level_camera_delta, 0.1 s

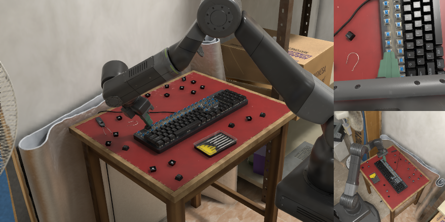R -92 662 1105, 35 88 32, 68 0 -73, 0. Base. Camera 710, -2 49 87, 100 5 0

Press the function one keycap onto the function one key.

R500510500500500500500 B500500500
